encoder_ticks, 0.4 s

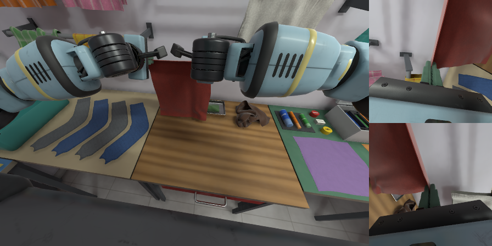R joints 128 14 -94 99 35 -85 1, 638 -7 1113, 92 -2 -40, 40 -2 92, 2. L joints 113 46 -76 116 31 -77 -20, 636 200 1108, 91 0 -41, -41 1 -91, 2. Torso joints 407. Base. Head 8 50. Camera 190 11 1308, 64 9 -77, 14 -99 0
3508,2209,983,3173,2443,1081,2057,2,3337,2573,1183,3369,2404,1169,1823,2,407,0,0,2048,2138,2616

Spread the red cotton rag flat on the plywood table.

3495,2214,980,3195,2441,1068,2068,0,3322,2578,1180,3387,2403,1156,1836,0,407,0,0,2048,2138,2615
